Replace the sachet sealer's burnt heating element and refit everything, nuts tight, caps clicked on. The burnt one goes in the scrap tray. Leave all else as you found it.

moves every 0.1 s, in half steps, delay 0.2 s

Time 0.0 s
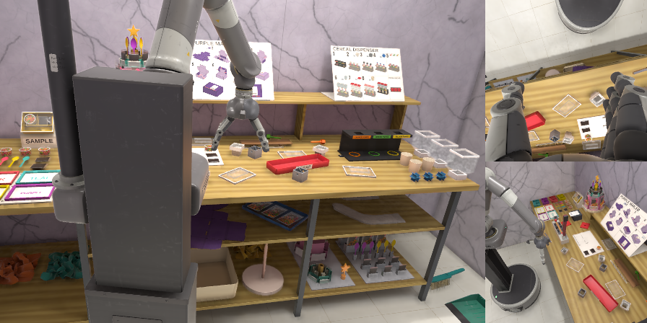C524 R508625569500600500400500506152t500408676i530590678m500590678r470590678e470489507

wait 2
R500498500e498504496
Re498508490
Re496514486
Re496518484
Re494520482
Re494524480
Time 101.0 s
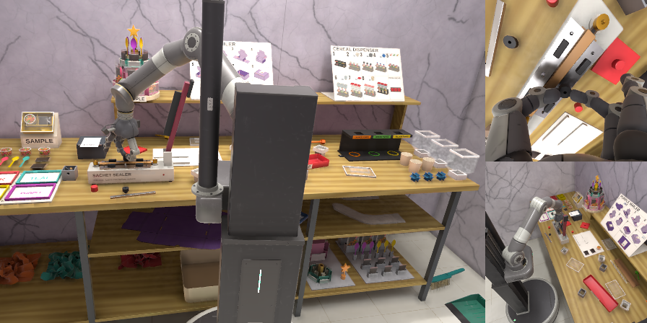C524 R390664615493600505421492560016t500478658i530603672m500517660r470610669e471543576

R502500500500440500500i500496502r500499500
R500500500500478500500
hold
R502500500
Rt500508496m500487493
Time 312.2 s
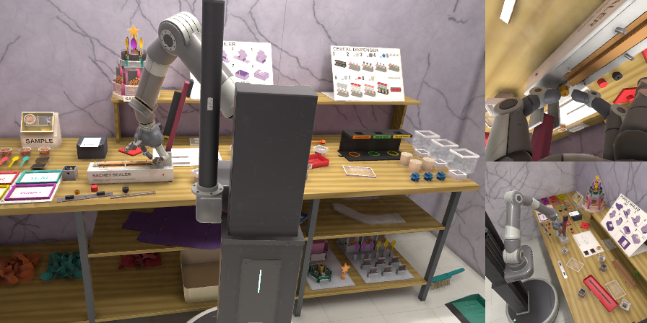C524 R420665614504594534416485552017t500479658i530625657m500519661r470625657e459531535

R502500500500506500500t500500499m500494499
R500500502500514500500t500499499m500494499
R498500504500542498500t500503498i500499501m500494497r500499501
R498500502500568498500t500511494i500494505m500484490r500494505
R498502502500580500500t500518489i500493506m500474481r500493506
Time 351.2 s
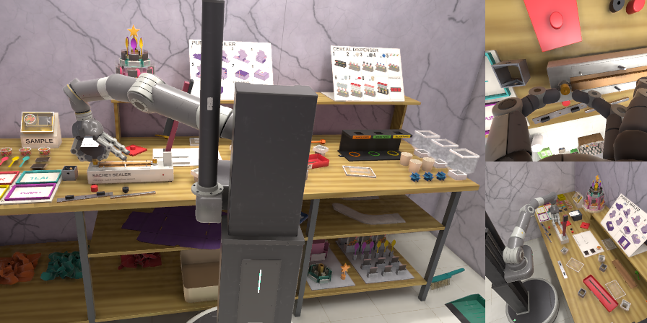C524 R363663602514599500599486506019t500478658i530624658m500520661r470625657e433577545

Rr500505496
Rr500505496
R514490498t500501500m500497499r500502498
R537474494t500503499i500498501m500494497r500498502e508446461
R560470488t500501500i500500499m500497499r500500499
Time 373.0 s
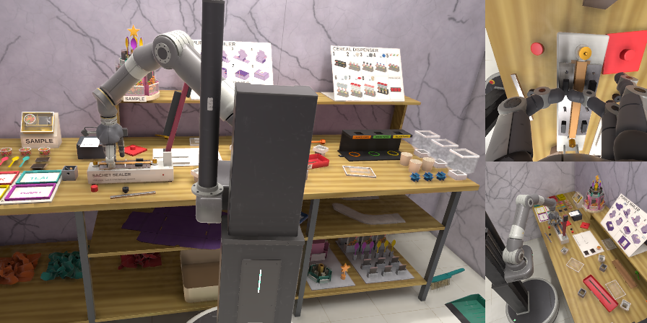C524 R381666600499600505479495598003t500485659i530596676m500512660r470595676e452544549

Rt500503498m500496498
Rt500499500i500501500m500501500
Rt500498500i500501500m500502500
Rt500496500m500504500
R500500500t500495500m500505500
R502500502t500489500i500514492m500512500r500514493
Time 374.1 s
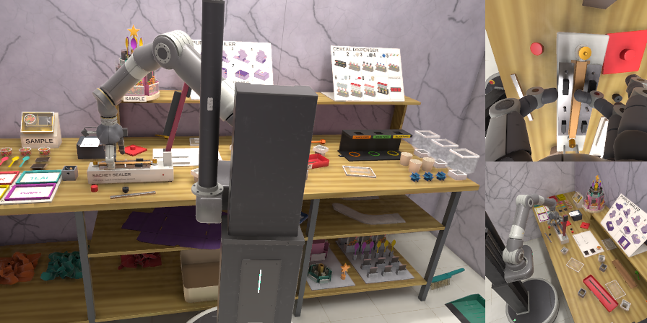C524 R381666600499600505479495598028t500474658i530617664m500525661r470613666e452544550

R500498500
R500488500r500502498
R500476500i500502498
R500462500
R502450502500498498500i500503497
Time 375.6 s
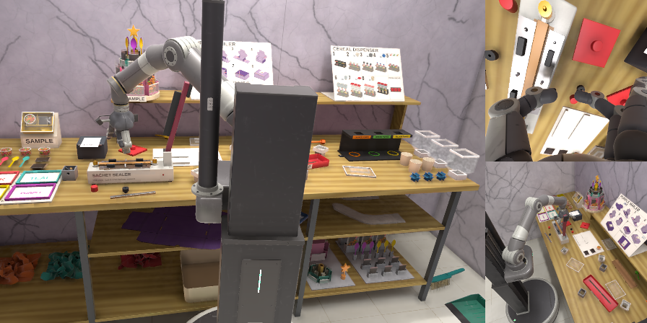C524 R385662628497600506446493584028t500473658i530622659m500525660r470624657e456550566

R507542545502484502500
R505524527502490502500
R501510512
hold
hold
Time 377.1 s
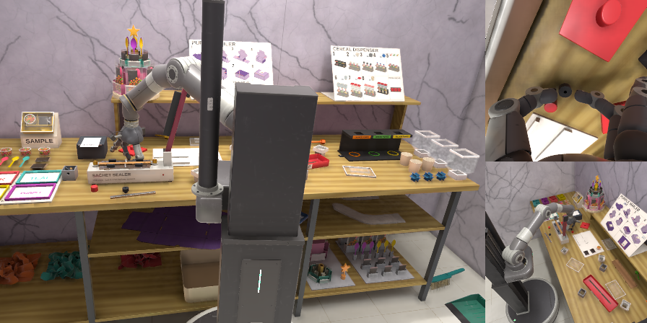C524 R388682643494600506431491572028t500473658i530622659m500525660r470624657e456567579

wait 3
R502500500
hold
hold
R500500500
hold
Rt500504500i500503498m500496500
Rt500505500
Rm500496500
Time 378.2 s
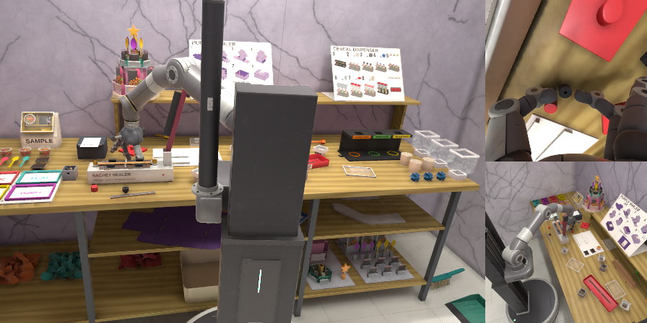C524 R388682644494600506431491572028t500473658i530622659m500525660r470624657e456567579

Rt500503500m500496500
Rt500503500m500496500
Rt500503500m500496500
Rt500503500m500496500
Rt500500499m500498499
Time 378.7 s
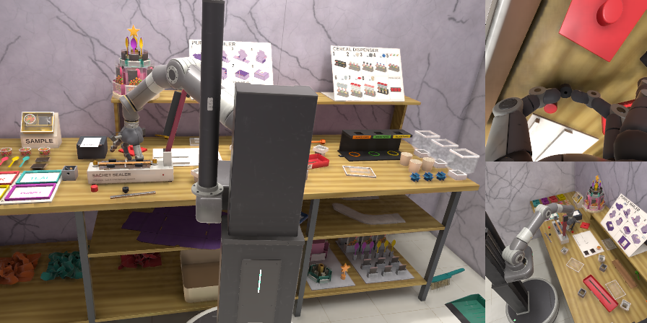C524 R388682644494600506431491572016t500479658i530625657m500518660r470624657e456567579

R500500500t500502498i500496504m500495497r500496504
Rt500504497i500493506m500491495r500493506
Rt500505497i500493506r500493506
Rt500506497i500492506m500490495r500492506
Ri500492506r500492506
Ri500492506r500492506
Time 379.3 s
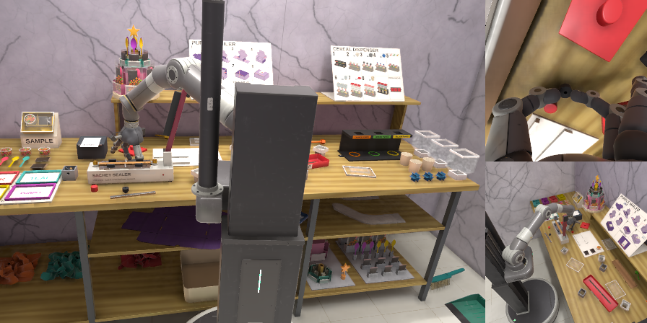C524 R388682644494600506431491572016t500478658i530618663m500518660r470618663e456567579

Ri500492505r500492505
R500498500i500492505r500492505
R500486500i500492504r500494504
R500472498500498500500i500492504r500494504
R502448486500490500500
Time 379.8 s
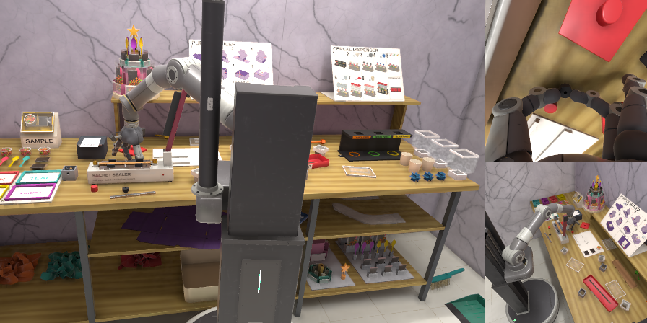C524 R388681644494600506431491572016t500478658i530604672m500517660r470605672e456566579

R503428470500478500500i500493503r500499500
R503412450500464498500
R505408434498450498500
R506406426498444498500r500497501
R508410424498444500500
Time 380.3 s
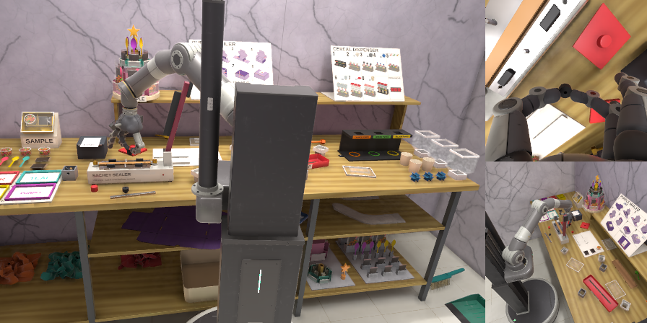C524 R388664635493600505417491555016t500478658i530595676m500517660r470602673e460554575

R507434420498440500500r500496502
R506468426500442500500r500496502
R501526452500464498500
R500570484498488498500
R498570500
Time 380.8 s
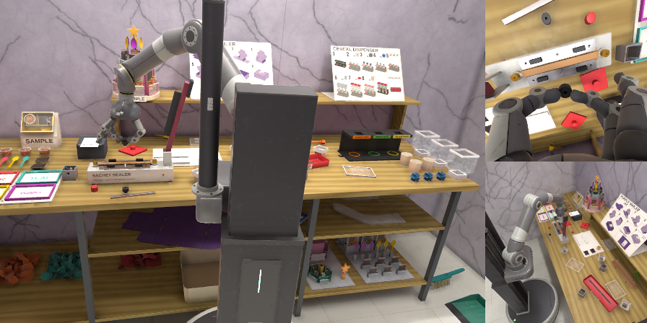C524 R390649614491600502400491503016t500478658i530595676m500517660r470596676e471536566

R502542502
R504514500
R500504498
hold
R500500500
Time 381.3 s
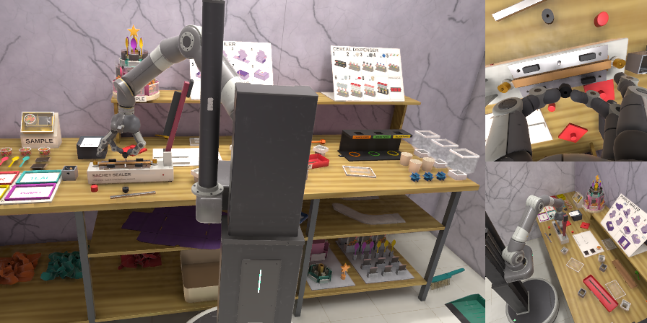C524 R390660614491600500400491502016t500478658i530595676m500517660r470596676e468540569

hold
hold
hold
hold
R504500502
R506502505498500502500
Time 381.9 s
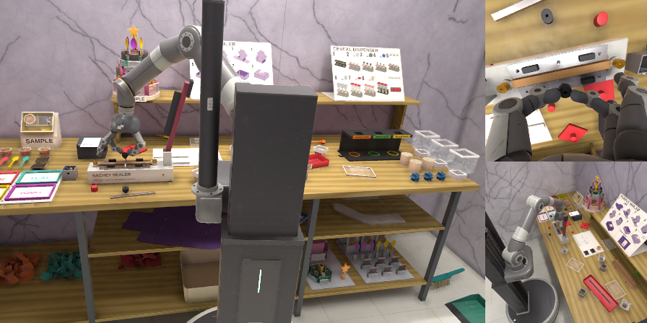C524 R390660614491600500400491502016t500478658i530595676m500517660r470596676e468540569

R504504504
R502506502
R498508498
R498510498
R500510500
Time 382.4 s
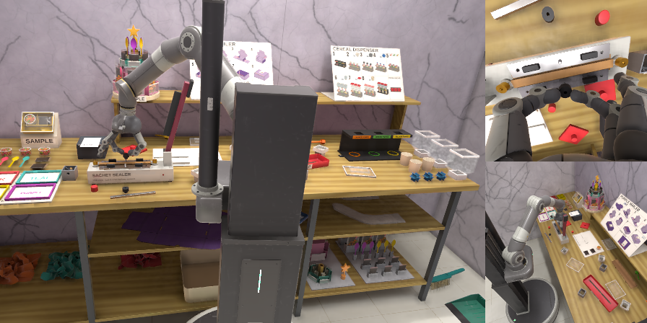C524 R391661615491600499400491503016t500478658i530595676m500517660r470596676e468541570

R500510500
R502508500
R500506500
hold
R502502502
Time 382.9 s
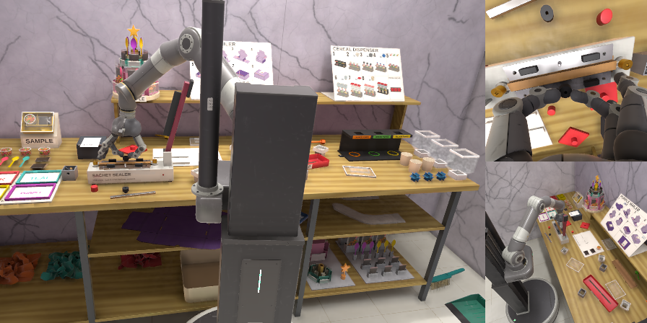C524 R390664614491600499400491503016t500479658i530595676m500518660r470596676e468542571

hold
hold
R502502502500544500500t500508496m500486493
R502502502500586500500t500509496r500499500
R502502502500598500500m500485492e469492454
R504502502500600500500
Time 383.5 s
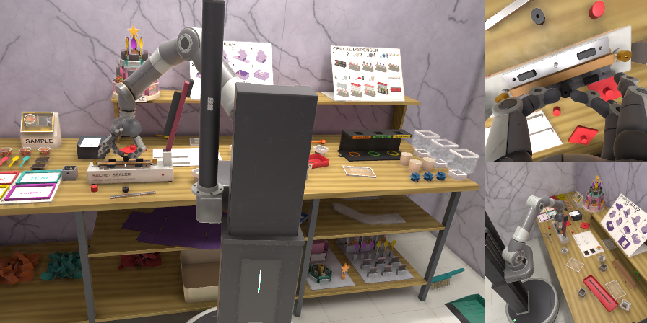C524 R390664614491600501404491525016t500479658i530595676m500518660r470596676e467541569

R504502502500602500500
R504502502500602500500
R504502502500604500500
R504502502500608500500
R504502502500610500500
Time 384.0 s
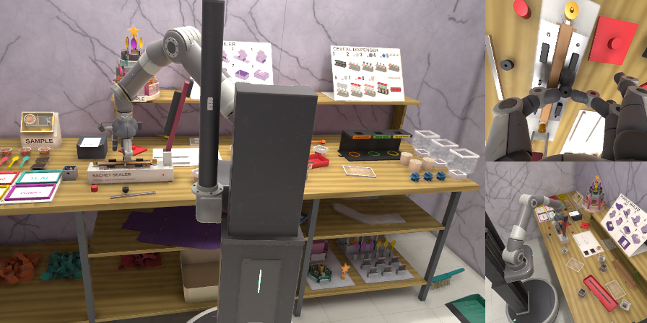C524 R391664614496600508466491594016t500479658i530595676m500518660r470595676e458541557

R504502502500612500500
R504502500500614498500
R504502500502614498500
R504502500502604500500
R504502500500562500500
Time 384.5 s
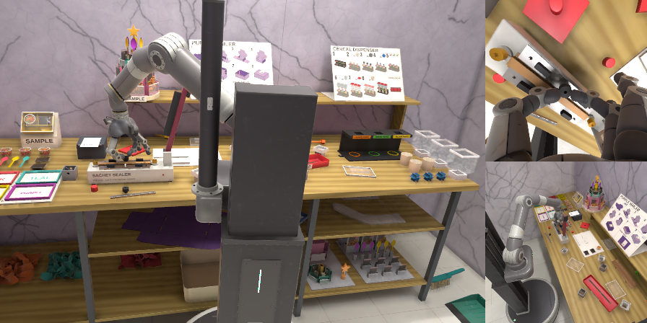C524 R391664614506600507574491566016t500478658i530595676m500517660r470595676e447548546

hold
hold
hold
R502502500t500504498m500493497
R502500500498492500500t500499500m500500501
R502500500498452500500t500498500m500502500
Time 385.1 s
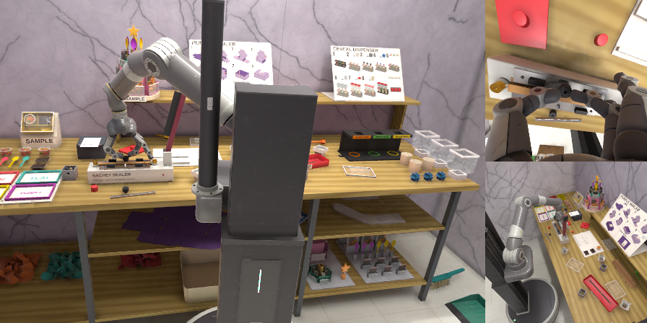C524 R391664614507600505589492544016t500478658i530595676m500517660r470595676e445550545

R500500500500408498500t500497500m500504500
R500498500502390500500t500497500
R500500500500388500500t500498500i500505498m500503500r500505497
R500498502500388500500i500517491r500516491
R500498500500390500500t500501500i500520489r500517491
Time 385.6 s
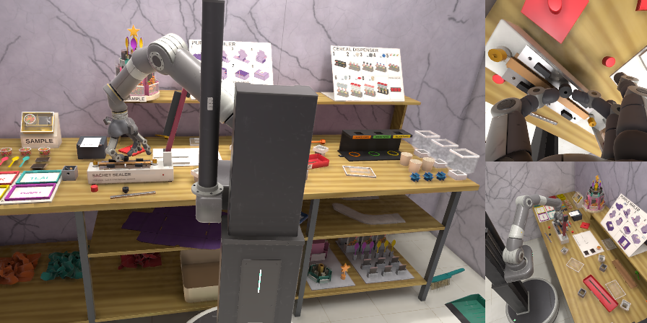C524 R391664614504600508550491586021t500476658i530595676m500520660r470595676e449546548

R500500500500394500500i500518488r500520487
R498500500500398500500i500513490r500515489e529490533
R500500500500400500500i500509493r500511492
R500498500500400500500i500506495
R502498500498402500500r500503498
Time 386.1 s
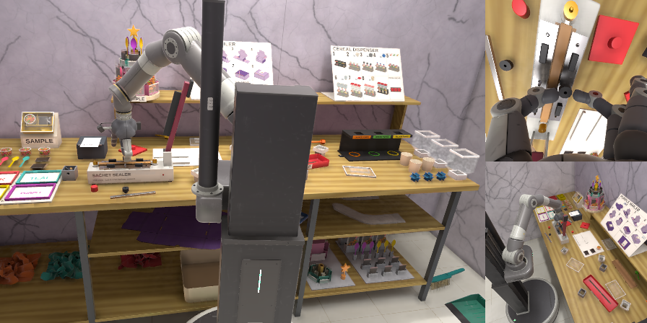C524 R390664614495600508441491580022t500476658i530620661m500522660r470620660e460540560

R500500500498402500500
R500500500500412500500
R502500500500450500500
hold
hold
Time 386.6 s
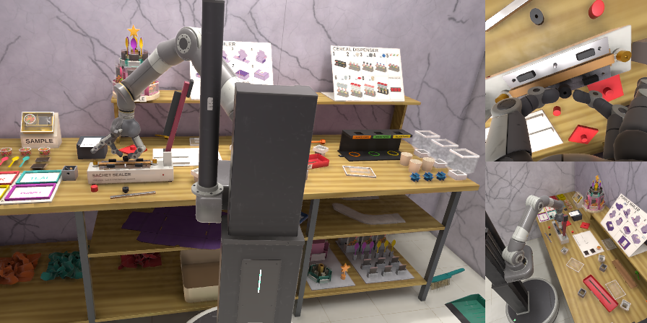C524 R390664614491600501401491509022t500476658i530624657m500522660r470624658e466541569

R500500500500500500500r500502498
hold
hold
R500500500500502500500t500505500m500495500r500502498
R500500500500504500500
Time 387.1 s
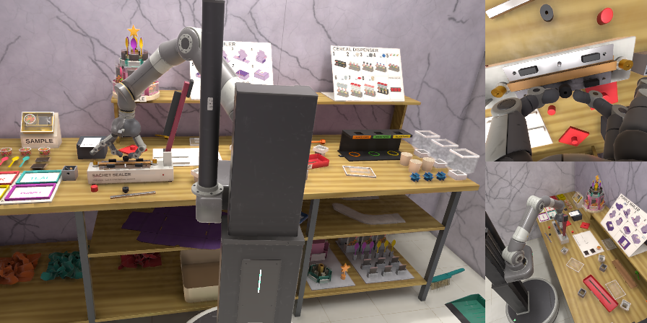C524 R390664614491600500400491503022t500476658i530624657m500522660r470623659e467541570

R500500498500508500500t500501500m500494500r500502498
R498500498500516500500m500499499
R498500500500548500500t500503498i500498502m500494497r500501499
R500500500500584500500t500507496i500494505m500490494r500498502
R500500500500598500500t500509495i500493506m500486492r500494505
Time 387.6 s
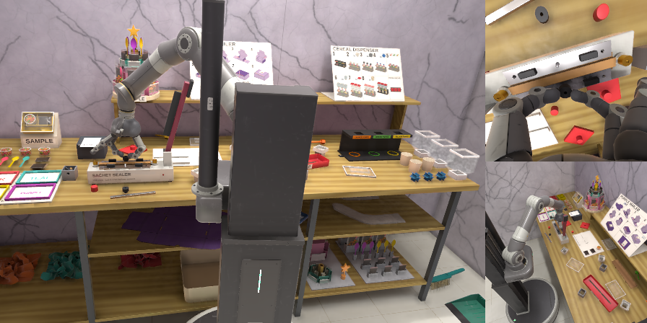C524 R390664614492600502403491523016t500478658i530624657m500517660r470622660e465541567

R500500500500600500500i500492506r500492507
R500498500500602500500t500510495i500492506m500485492r500492506
R500498500500604500500i500492506r500493505e463508454
R500500500500606500500i500492505r500494504
R500500500502610500500i500492505r500495503
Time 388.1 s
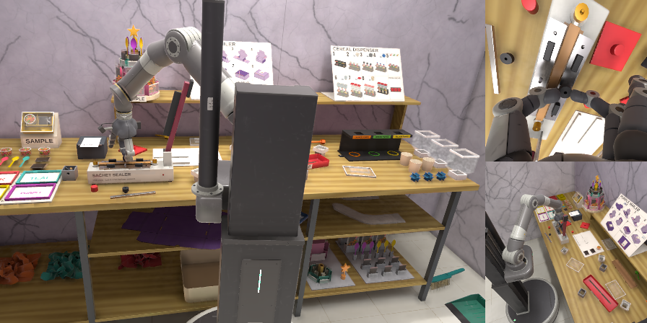C524 R390664615497600508466492594016t500478658i530612667m500517660r470611668e457542556

R502500500502612500500i500492505r500496502
R502500500500610500500i500492505r500496502
R502500500500610500500i500494503r500495503
R502500500500612500500i500497501r500494503
R502500500500586500500i500498501
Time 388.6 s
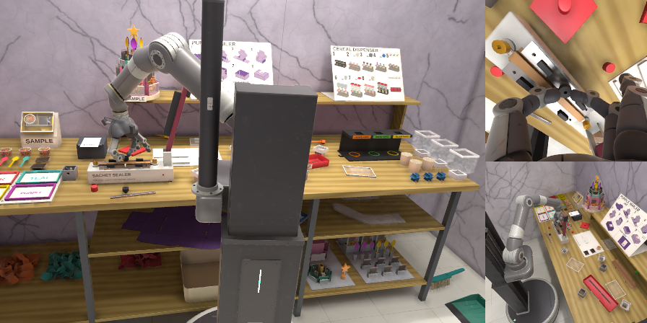C524 R391664614505600507558492581015t500478658i530601674m500517660r470605672e449546548

R502500500500538500500i500497501
Rr500497501
hold
Ri500498501r500496501
Rt500505497i500499500m500492496r500499500
R502498500500502498500t500501500i500501500m500499500r500502499
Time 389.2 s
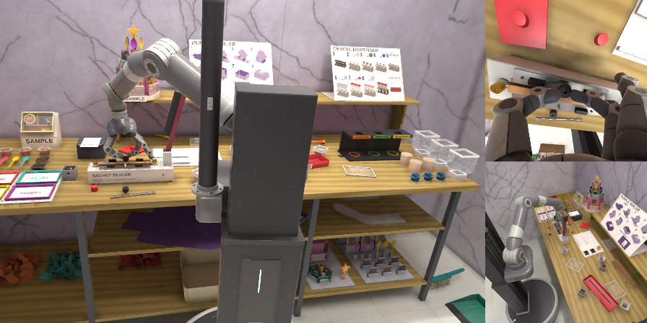C524 R391664614507600504590492544015t500478658i530596676m500517660r470596676e445551546

R502498500500476498500t500498500m500502500r500503499
R502500500500426500500t500497500m500503500
R502500502500394502500t500496500m500504500
R500498500500386502500t500497500
R500500500500388500500t500498500m500502500
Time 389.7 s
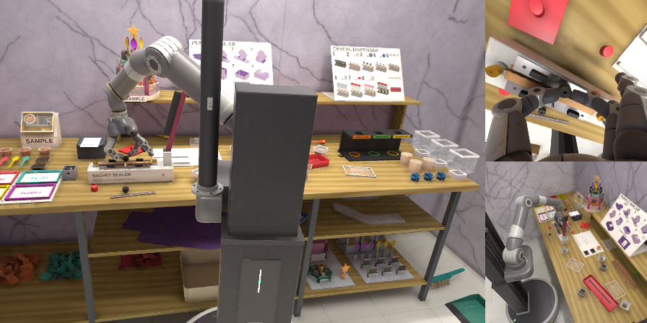C524 R391664615506600506568491573020t500476658i530597676m500519661r470598675e446549547

R498500498500390500500t500500499i500509495m500502500r500509495
R498498498500392500500t500501500i500516491r500517490
R498498500500394500500t500501500i500516490r500519488
R500500500500398500500i500514490m500500499r500514490
R500500500500400500500i500512491r500510492
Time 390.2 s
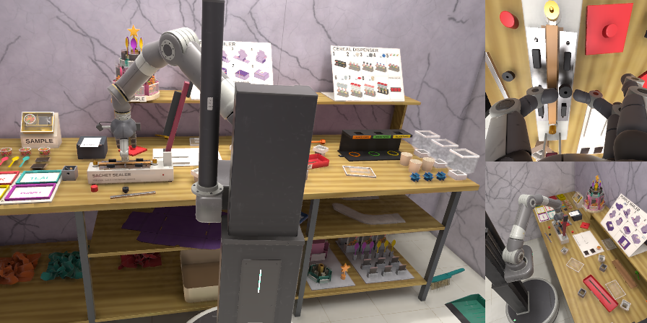C524 R390664614497600508458491590024t500475658i530611668m500522661r470613666e457541557

R500498500500402502500i500510492r500507495
R500498500500402500500
R500500500500402500500r500502499
R500500500498428500500
R502500502498470500500i500501499e505504509
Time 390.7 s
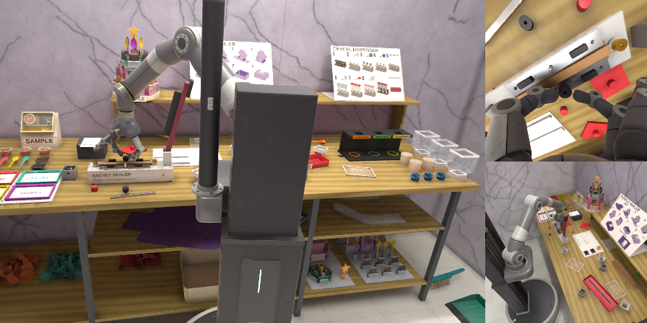C524 R390664614491600502402491516024t500475658i530624658m500522660r470624658e466541568

hold
hold
hold
hold
hold
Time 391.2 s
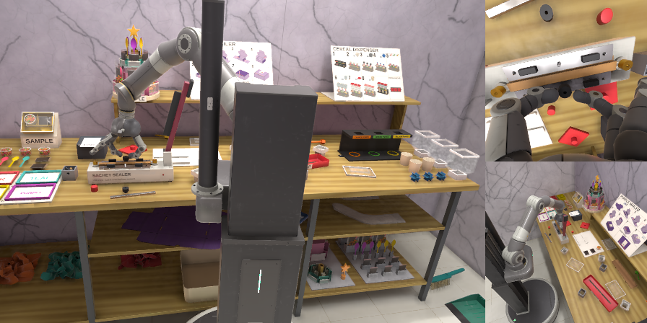C524 R390664614491600500400491503024t500475658i530625657m500522660r470624657e466542569

R500500498
hold
R500500498
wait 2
R500498500500502500500t500505500m500495500
R500498500500504500500
R500500500500506500500t500505500
R498500500500514500500t500499499m500495500
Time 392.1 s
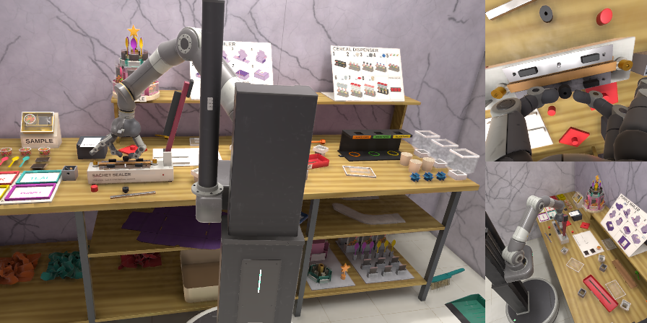C524 R390664614491600500400491504020t500477658i530625657m500520660r470624657e466541569

R498500500500548500500t500501499i500499501m500497499
R500502500500584500500t500505497i500495504m500493496r500495504
R500500500500600500500t500508496i500493506m500489493r500493506
R500500500500602500500t500508496i500493506m500487493r500492506
R502500500500602500500t500510495i500492506m500485492r500492506
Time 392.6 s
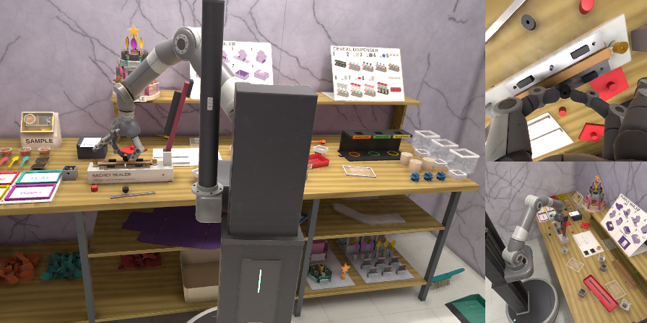C524 R390664614492600503409491540016t500478658i530623658m500517660r470623658e464541565

R502500500502604500500i500492506r500492506
R504500500502608500500i500492506r500492505
R504500500500610500500i500492505r500492505
R504500500500610500500i500492505r500492505
R504500498500612500500t500509495r500492505
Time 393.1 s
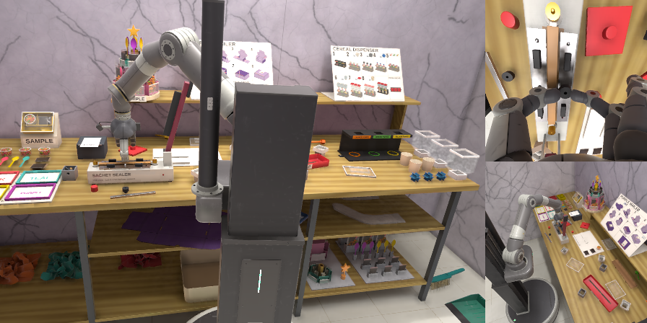C524 R390664614499600509497491600016t500479658i530610668m500518660r470609668e453543552

R504500498500612500500i500494503r500492504
R504500498498610500500r500492504
R504500496500584498500i500496502r500494503
R502500496500540498500i500495502
hold
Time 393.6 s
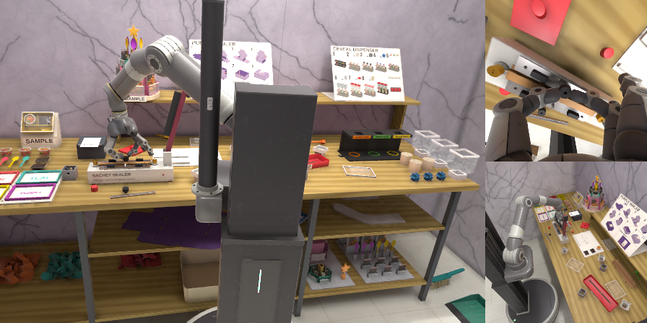C524 R391664615506600505581492558015t500478658i530601674m500517660r470598674e446549547

hold
Rt500507497i500498501m500488494
R502500496500490500500t500502499i500501500m500496498
R502500496500450500500t500499500m500501500
R502500496500406500500t500498500m500502500
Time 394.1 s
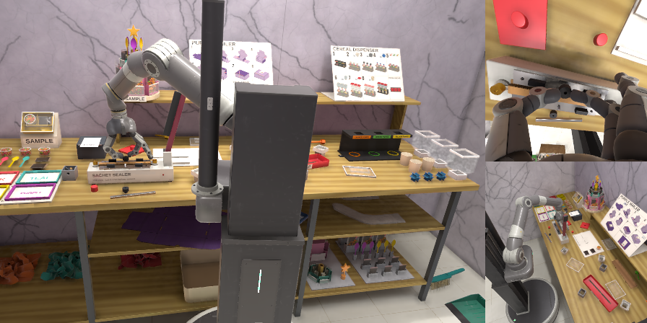C524 R391664615508600504590491543015t500478658i530596676m500517661r470595676e445551546

R502500498500386500500t500496500m500504500e526472517
R500500500500384500500
R500500500500388500500t500498500i500509495m500503500r500510495
R502498502500392500500i500516490r500518490
R502500502500394500500i500516490r500519489
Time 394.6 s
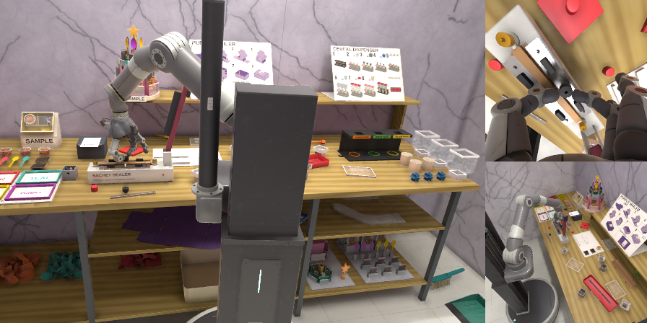C524 R390664614502600509519491598022t500475658i530598675m500521661r470595676e452544551

R500500500500396500500t500501500i500516489m500500499r500516489
R500500500498398500500i500512491r500512490
R500498500498400500500i500509493r500509493
R500500500500402500500
R500500500500402500500
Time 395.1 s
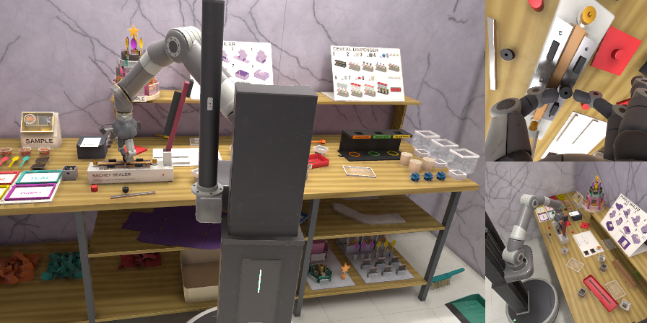C524 R390664614494600506426491567023t500476658i530621660m500522660r470620660e462540562

R500500500500412500500
R500500500500450500500
hold
R500498498500498500500
R500500500r500500499
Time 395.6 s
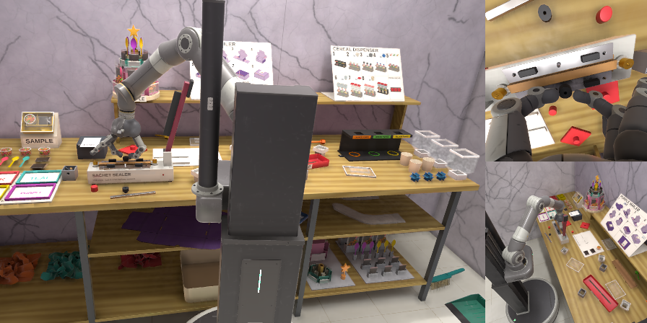C524 R390664614491600501400491504023t500476658i530624657m500522660r470624657e467541569

R500500500
R500500500t500505500m500495500r500501499
R500500500500504500500
R500500500500506500500t500500499m500495500
R498500500500506500500t500499499m500495500
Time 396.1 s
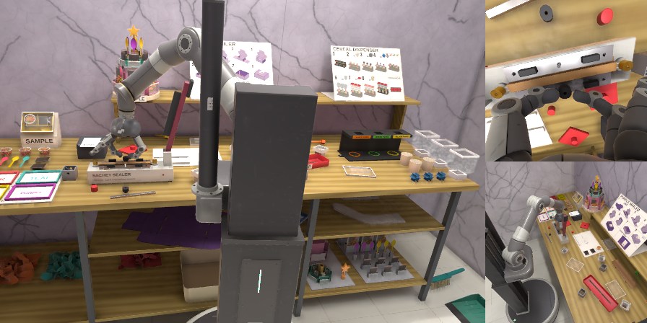C524 R390664614491600501400491503021t500477658i530624657m500521660r470624657e467541569

R498500500500516500500t500502498m500497498r500498502
R500500500500552500500t500507497i500496503m500493496r500493506
R502500500500586502500t500510496i500492507m500488493r500493506
R502498500500600502500t500509496i500493506m500487493r500492506
R502500500500602500500t500510496i500492506m500486492r500492506
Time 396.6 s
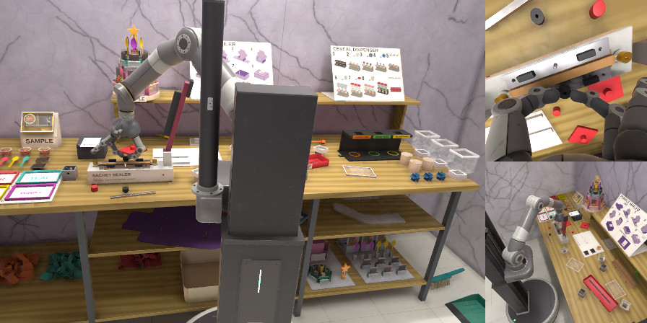C524 R390664614492600503406491533016t500478658i530622660m500517660r470621660e464541565

R502500500500604500500i500491506m500485492r500492506e463506452
R502500500500604500500i500493505r500492505
R504500500500606500500i500492505r500492505
R504500500500610500500i500492505m500484491r500492505
R504500500500612500500r500492505
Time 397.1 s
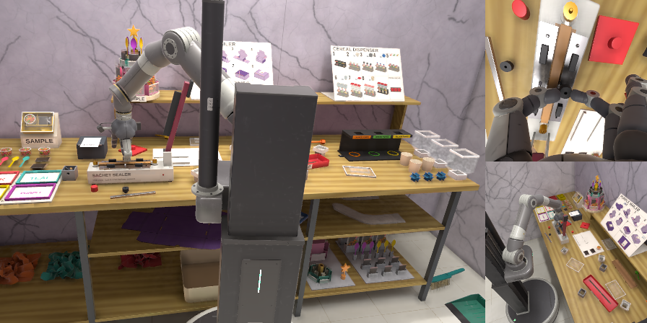C524 R390664614498600508478491597015t500479658i530610669m500518661r470609669e454543553

R504500500500612500500i500495503r500492504
R504500498500610500500
R504500498500610498500i500497501r500496502
R504500498500580498500r500497501
R504500496500534500500i500498501r500497501
